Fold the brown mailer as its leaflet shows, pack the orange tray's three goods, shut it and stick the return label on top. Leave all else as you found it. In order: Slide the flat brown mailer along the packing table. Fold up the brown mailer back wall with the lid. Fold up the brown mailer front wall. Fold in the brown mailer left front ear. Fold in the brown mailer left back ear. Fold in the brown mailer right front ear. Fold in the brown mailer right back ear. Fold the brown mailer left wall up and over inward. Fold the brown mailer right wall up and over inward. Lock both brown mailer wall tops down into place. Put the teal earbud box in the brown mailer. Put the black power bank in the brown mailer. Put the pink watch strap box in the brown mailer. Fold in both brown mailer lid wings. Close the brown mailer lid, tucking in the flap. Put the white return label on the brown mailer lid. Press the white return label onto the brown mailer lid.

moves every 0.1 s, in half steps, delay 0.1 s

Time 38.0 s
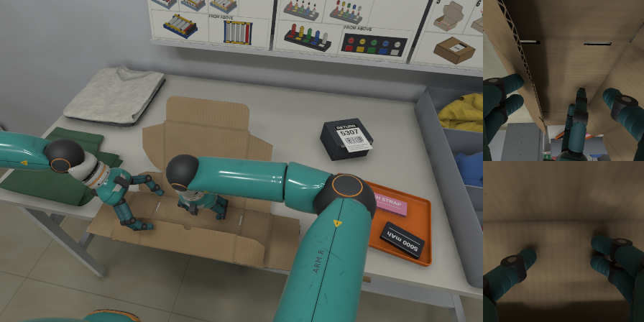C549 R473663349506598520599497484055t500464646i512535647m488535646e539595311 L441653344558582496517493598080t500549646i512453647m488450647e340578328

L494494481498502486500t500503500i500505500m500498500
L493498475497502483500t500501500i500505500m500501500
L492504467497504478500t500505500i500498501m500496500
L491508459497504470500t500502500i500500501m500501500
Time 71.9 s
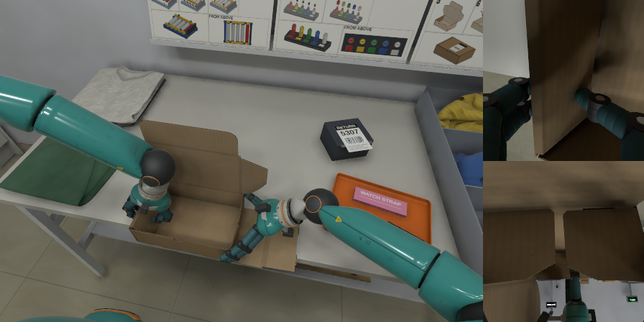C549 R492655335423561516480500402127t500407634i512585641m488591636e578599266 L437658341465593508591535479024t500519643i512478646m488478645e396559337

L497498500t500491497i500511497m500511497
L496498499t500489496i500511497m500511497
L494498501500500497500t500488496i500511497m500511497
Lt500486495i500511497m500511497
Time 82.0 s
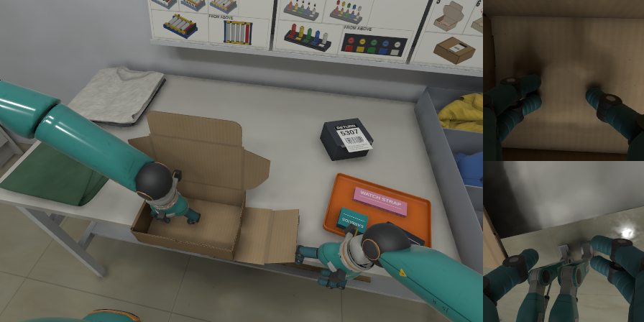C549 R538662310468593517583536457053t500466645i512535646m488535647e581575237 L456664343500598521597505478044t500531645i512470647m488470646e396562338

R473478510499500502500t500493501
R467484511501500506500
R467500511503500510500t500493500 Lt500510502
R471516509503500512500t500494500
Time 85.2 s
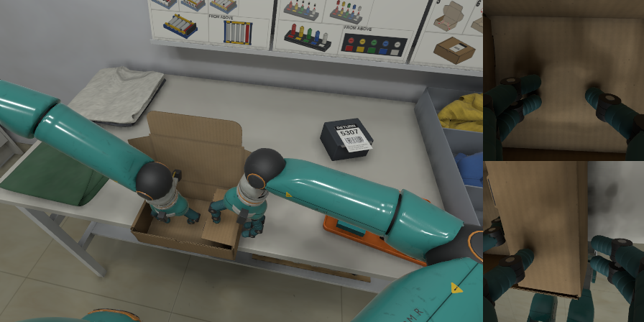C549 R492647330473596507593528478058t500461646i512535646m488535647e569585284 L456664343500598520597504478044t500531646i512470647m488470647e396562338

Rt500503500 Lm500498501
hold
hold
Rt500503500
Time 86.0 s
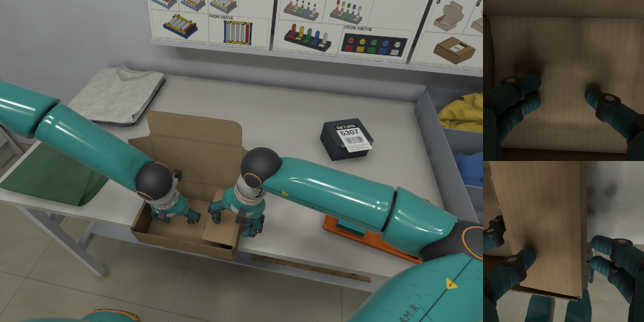C549 R491648331477597506595523479055t500463646i512535646m488535647e568586285 L456664343501598521597504478044t500530645i512470647m488469646e396562338

R494518508494498474500t500502500i500499500m500499500
R496520505494498474500t500503500i500497500m500497500 Lm500499501
R498518503494500474500i500498500 L498518499
R499518502494502474500t500502500i500498500 L495490496498500493500
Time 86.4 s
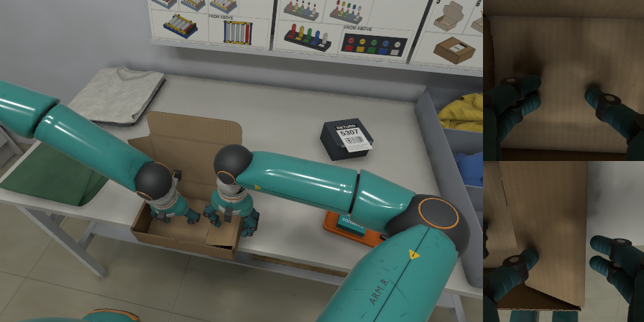C549 R491651331496600501598504480050t500467645i512534647m488534647e560586295 L456664343501598520597504478044t500530645i512470647m488469646e396562338

R500518503494500474500t500507499i500494499m500494499 L492452494495500484500t500505501i500501500m500501501
R500516503494500474500t500505499i500495499m500496499e457492535 L489412495494500478500t500493499i500503500m500503500
R501514498494500474500t500504500i500496500m500496500 L481392491493500480500t500485497i500507499m500507499
R501512498494500474500t500503500i500497500m500497500 L469392492488502486500t500494499i500503500m500504499e408458467
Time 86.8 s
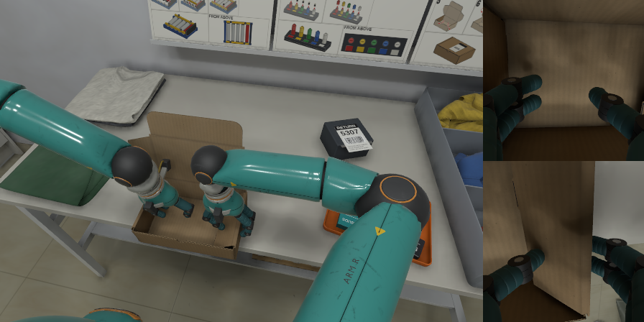C549 R491654332516599497597484480040t500473644i512529646m488529646e551585303 L454651341513598516597491478044t500532646i512471647m488470647e385557337

R503510500495500476500i500497500m500497500 L458400494484502491500t500495499i500505499m500506499e407468464
R503510500497500480500t500503500i500496499m500496499 L455436497484502498500t500500501i500501500m500501500e432486475
R502508501497500483500i500497500 L458476499485502507500t500496500i500503500m500503500
R503504500i500497500m500496500 L467498501488500516500t500499500i500500501m500501500
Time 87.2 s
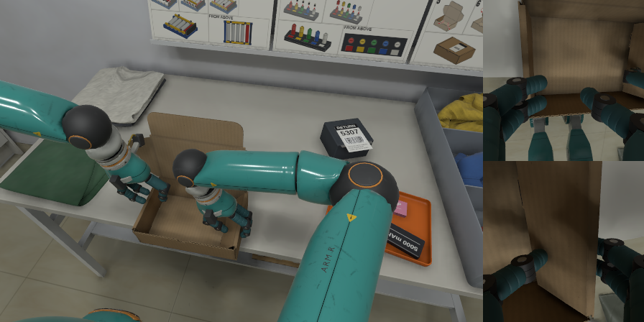C549 R492656332532594494592467480034t500476644i512527646m488527646e543585309 L445633340518598506596484478033t500526645i512476646m488475646e365550330

R504502498t500502500i500496500 L473506503491498526500t500496499i500503500m500503500
R506500499t500503500m500495500 L483506503492498524500t500490497i500508498m500508498
R506500499t500505499i500496499 L490506500495500516500t500499500i500501500m500501500
R506498499t500506499i500496499m500496499 L494504501t500495499i500505499m500504499
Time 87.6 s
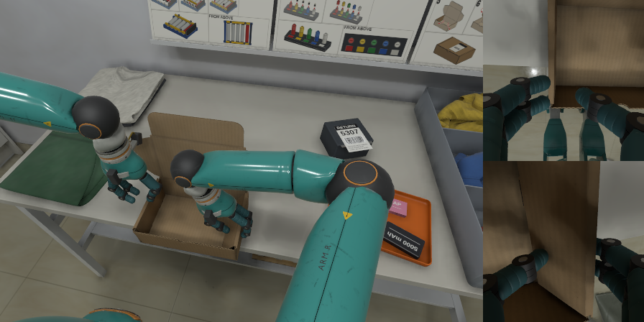C549 R493656331534594493592465481032t500476644i512525646m488525646e541584310 L440634340502600500598498480021t500519644i512481646m488480645e368550331

R506498499t500507499i500495499m500495499 L499502502500500503500t500504502i500498501m500498501
R504498498499500502500t500508498i500494499m500494498 Lm500499501
Rt500508498i500493499m500493499
R500500500t500509497i500492498m500492498
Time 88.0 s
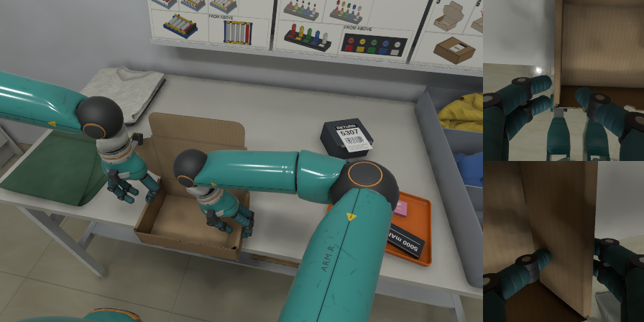C549 R494655331534594493592466481026t500480644i512523646m488523646e542584309 L439634340500600500598500479025t500522645i512480646m488479646e369550331

Rt500509497i500492498m500492498
Rt500509497i500492498m500491498
Rt500509497i500492498m500492498
Rt500509497i500492498m500492498
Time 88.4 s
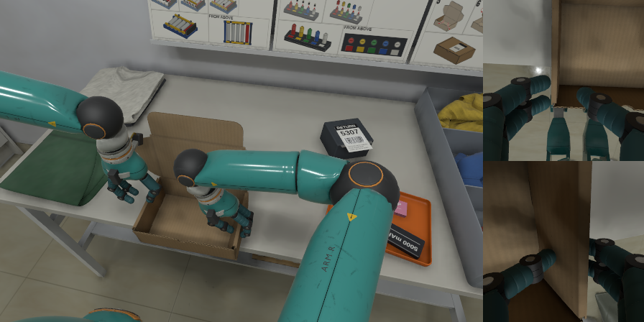C549 R494655331534594493592466481018t500484643i512518645m488518645e543584309 L439634340500600500598500479026t500522646i512479646m488479646e369550331

R500500500t500510497i500491498m500491498
Rt500511496i500490497m500490497
Rt500512496i500490497m500490497
Rt500514494i500489496m500489496
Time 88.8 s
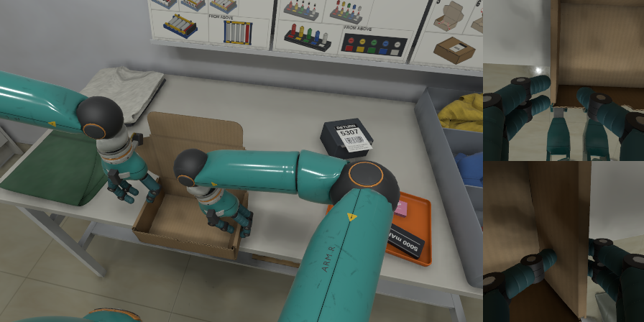C549 R494655331533594493592466481016t500485643i512517645m488517646e543584309 L439634340500600500598500479026t500522646i512479646m488479647e369550331

Ri500488496m500488496
Rt500515494i500487496m500487496
hold
Rt500517493i500486495m500486495
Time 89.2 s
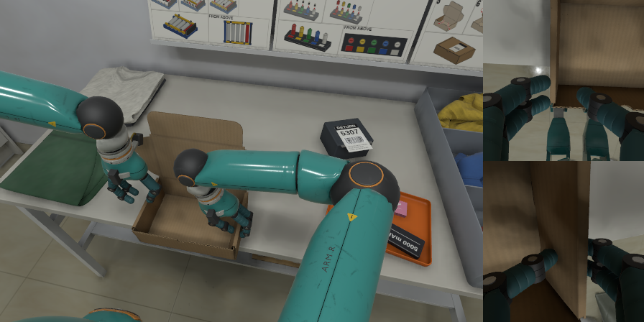C549 R494655331533594493592466481014t500486643i512516645m488516646e543584309 L439634340500600500598500479026t500522646i512479646m488479647e369550331

hold
Rt500514494i500489496m500489496
Rt500504498i500497499m500497499
Rt500496501i500504501m500504501
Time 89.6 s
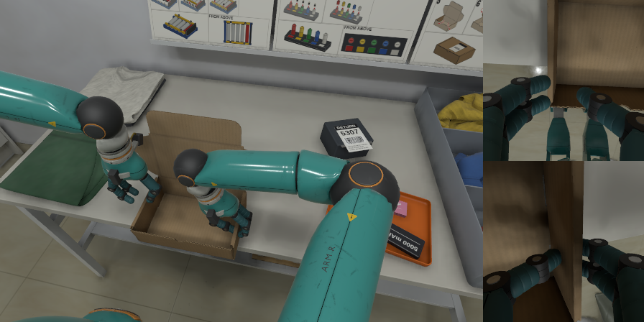C549 R494655331533594493592466481006t500490642i512512644m488512644e543584309 L439634340500600500598500479026t500522646i512479646m488479646e369550331

Rt500495501i500505501m500505501
Rt500494501i500506501m500506501
Rt500495500
Rt500494501i500504501m500504501
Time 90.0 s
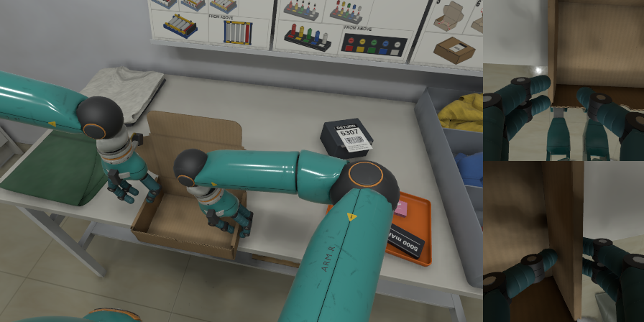C549 R494655331534594493592466481017t500484644i512518645m488518646e543584309 L439634340500600500598500479026t500522646i512479646m488479647e369550331

Rt500495502
Rt500496502i500502501m500502501
Rt500497501m500502500
Ri500501500
R499502502501500498500m500501500
R496504502500500497500
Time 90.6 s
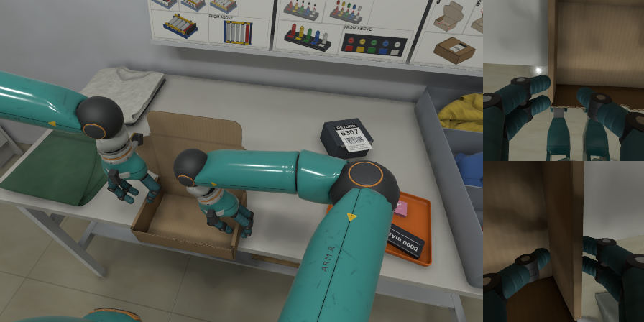C549 R494655331534594493592466481027t500477645i512521647m488521646e543584309 L439634340500600500598500479026t500522646i512479646m488479647e369550331

R494506501498500496500
R493506500499500494500t500503500i500497500m500497500
Rt500505500i500496500m500495500
R500502500500500500500i500496500
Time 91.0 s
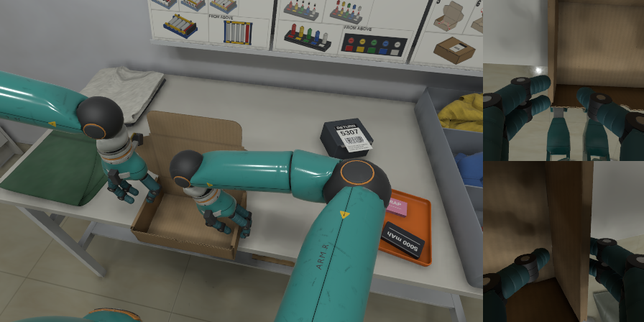C549 R493656331537593492591463481027t500478645i512521646m488521646e540585310 L439634340500600500598500479026t500522646i512479646m488479646e369550331

R503500500500500503500t500505500i500495500m500495500
R503498500t500505500i500495500m500495500
R503498500500500503500t500505500i500495500m500495500
R504498498500500503500t500505500i500495500m500495500
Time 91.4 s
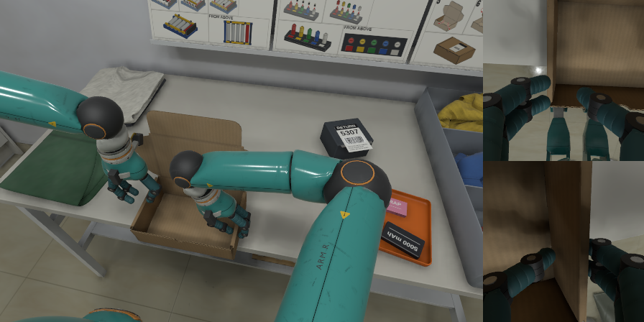C549 R493656331536593493591463481015t500484645i512516647m488516647e541585310 L439634340500600500598500479026t500522646i512479646m488479647e369550331

R506498499500500503500t500505500i500495500m500495500
R504498501500500503500t500499500i500498500m500495500
Rt500508496i500494497m500494497
Rt500518491i500487494m500487494
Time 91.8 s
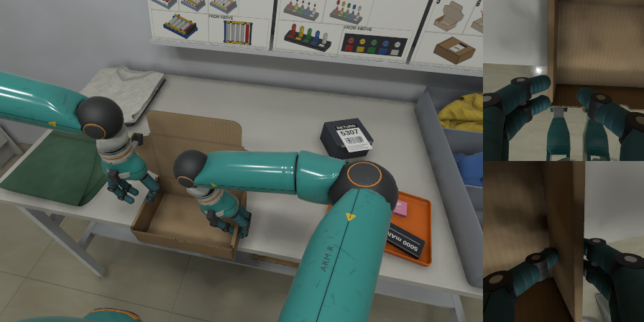C549 R494656331534594493592466481009t500487646i512513647m488512647e542584309 L439634340500600500598500479026t500522646i512479646m488479647e369550331

Rt500527485i500481491m500482491
Rm500482491
Rm500481491
Rt500523487i500481491
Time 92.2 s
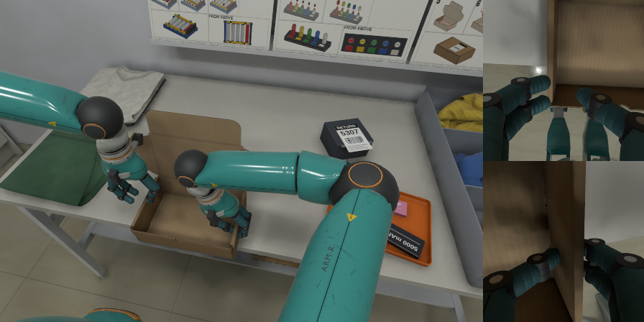C549 R494656331533594493592466481005t500490644i512511646m488511646e543584309 L439634340500600500598500479026t500522646i512479646m488479647e369550331

hold
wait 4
R517500517 L517500517
R536500536 L533500536
R543500544 L540502544
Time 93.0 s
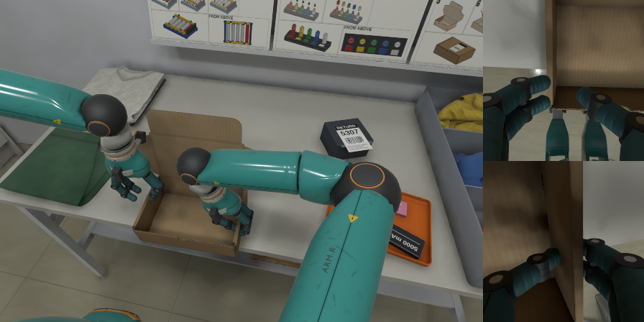C549 R496656334534594493592466481004t500490644i512511646m488511646e543584308 L442634343500600500598500479026t500522646i512479646m488479647e371551332

R541500542 L540502544
R539500541 L540500544
R539500541501502498500 L538500543e543510509
R539502541 L538500543e544510507
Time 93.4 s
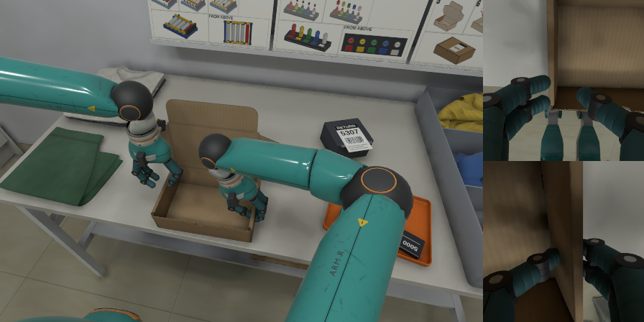C549 R505656343533594493592466481004t500490644i512511646m488511646e546585306 L451634353500600499598500479026t500522646i512479646m488479647e380554335

R541500542 L540498544e543516509
R541500542 L540498544e546518509
R539500541 L538502543e544516505
R539502541 L538502543500502500500
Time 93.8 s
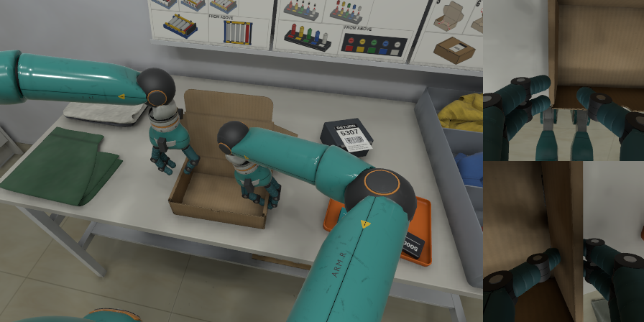C549 R514656353533594493592466480004t500490644i512511646m488511646e548585306 L460634362500600500598500479026t500522646i512479646m488479647e390557337

R538498540 L536500539
R522500524 L522500524
hold
hold
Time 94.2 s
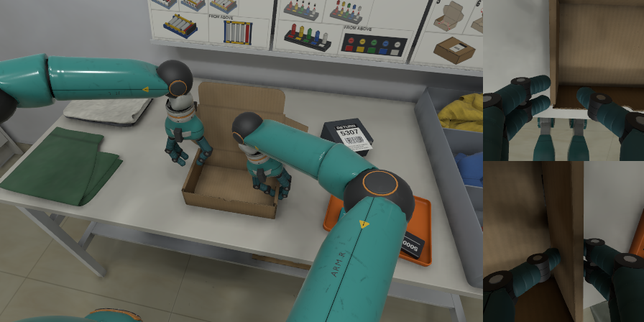C549 R520656359533594493592466480004t500490644i512511646m488511646e547586306 L466634369500600499598500478026t500522646i512479646m488479647e399561338

hold
Rt500518491i500486494m500485493 L502504501502500501500
Rt500506497i500495498m500495498 L504510501502500504500
Rt500499500i500501500m500501500 L506512499502500507500
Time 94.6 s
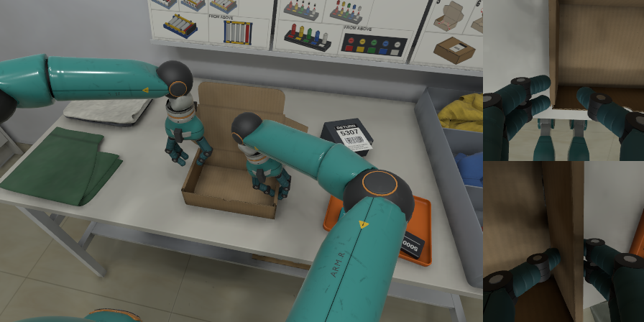C549 R520656359533594493592466480005t500489644i512511646m488511646e547586306 L466635369499600500598501478026t500522646i512479646m488479647e399561338

Rt500498500i500502500m500502500 L504512498501500508500
R500498500499500504500t500497500i500503500m500503500 L503510500501500506500
R503496500501500508500t500497500i500504500m500504500 L503512500501500506500
R503488500504502515500t500492500i500507500m500508500 L504510498501500506500
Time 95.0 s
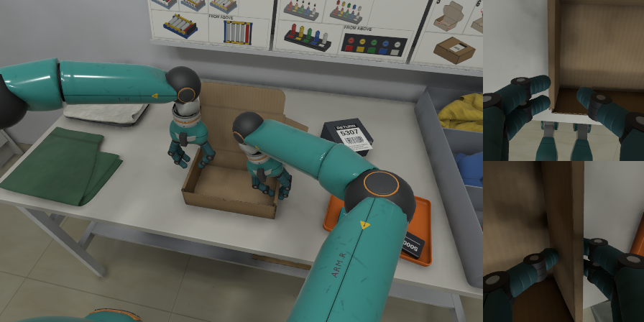C549 R520655359531595493593468480011t500486645i512514646m488514647e548586306 L467637369494600501597506478026t500522646i512479646m488479647e403563337

R504480498505500521500m500506500 L504510498502500507500
R503460500504500518500m500504500 L504512498502500507500
R500444500502500511500t500498501 L506512499501500506500
R493444502501500506500 L503510500500500507500
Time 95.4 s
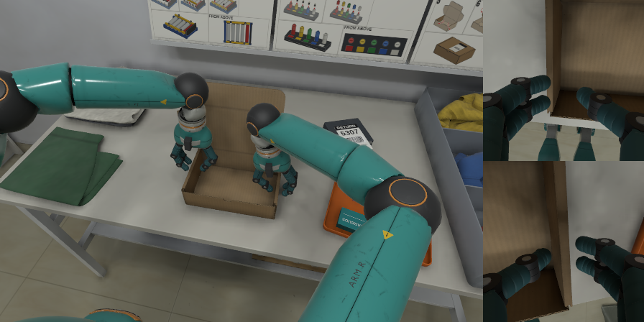C549 R521649359519598496596481479025t500479645i512520646m488520647e553584301 L468640368489599503597511479026t500522646i512479647m488479647e407564337

R488456503500500503500 L503512500501500508500
R476476505 L503512500502500507500
R472494507 L503510500501500506500
R482502504 L503506500
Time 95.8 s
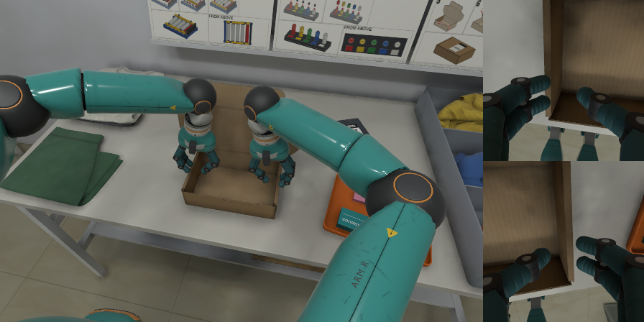C549 R517641360517599497596483479026t500478646i512521646m488521647e553580301 L468642368484599504596517479026t500522646i512479647m488479647e411565336

hold
R500500500
hold
R500502500 L500502500
R498508496 L498508499500498500500
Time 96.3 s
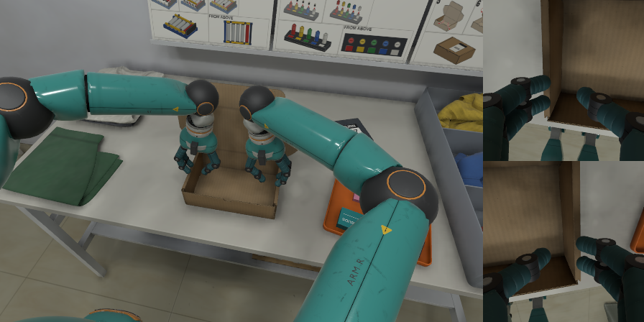C549 R515641360517598497596483479026t500478646i512521646m488521647e551580303 L468643368483598503596517479026t500522646i512479646m488479647e412566336

R498516493500498500500 L498516496
R499520494 L498520496500498500500
R501520496 L498520499
R500520497e500502500 L498522499
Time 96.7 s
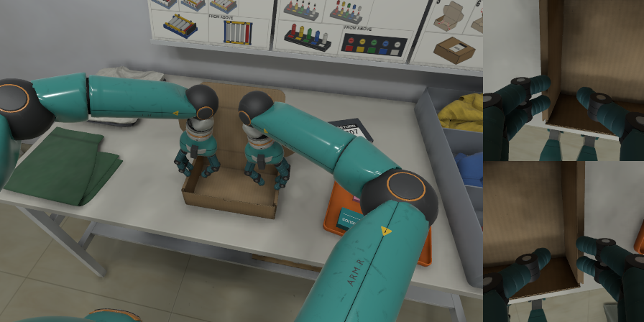C549 R515644359517598497596483480026t500478646i512521646m488521647e552582302 L468646368483598503596517480026t500522646i512479646m488479647e412567337

R500520500 L498522499
R500526500 L498528499500500500500
R501530498 L500532500
R503530500m500500501 L499532502
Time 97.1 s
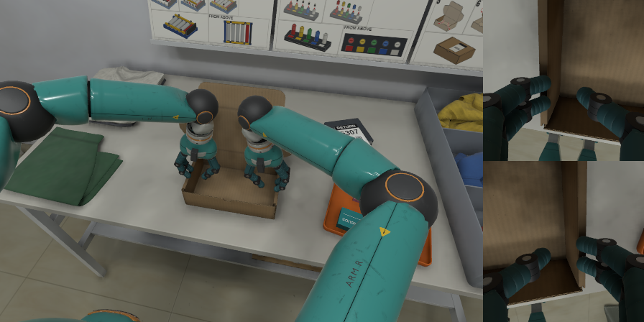C549 R515646359518598498596482479026t500478646i512521646m488521646e551582302 L468647368483598505596518480025t500522646i512480645m488480645e412568337

Rm500500502 Lm500499502
R503528500498498503500i500501502 Li500497502m500499503
R503524500 L497524500i500496503m500499504
R503506500m500501503 L497506500i500495503
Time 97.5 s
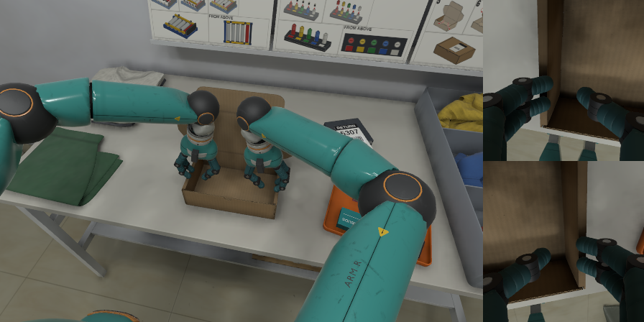C549 R515646359519598497596481480026t500478646i512520645m488521645e551582303 L468648368482598504596518480024t500522646i512482645m488480644e413569337

R503486500 L497486500
R508458499500500510500i500501502 L492462501499498492500i500495502m500498503
R515434496504502515500t500498499i500501500m500502500 L485436504499498484500i500496501m500499501
R522438494505500521500t500498500m500501499 L476432502498502479500i500500499m500500499
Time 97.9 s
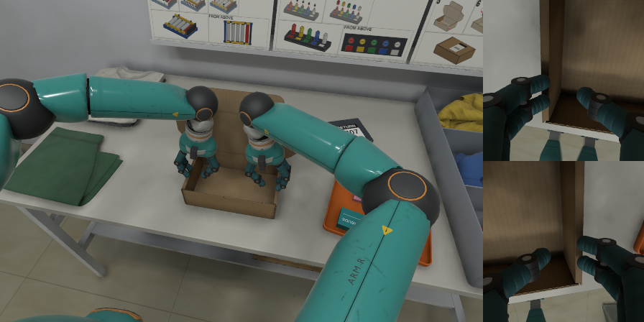C549 R516642359516599497597484481027t500478646i512522647m488522648e553580301 L467644368484599503597516481027t500522646i512478648m488478648e410566337

R529452494503498522500t500497500i500502499m500502499 L465442504496504475500t500502500i500500498m500499498e417462501
R534466495503498520500t500497500i500503499m500503499 L459448509496510475500
R532474494504498515500t500497500i500504500m500503500 L453452510499516477500t500502500i500499500
R530476492503494512500t500495500i500505500m500505500 L447454508501526478500m500498500
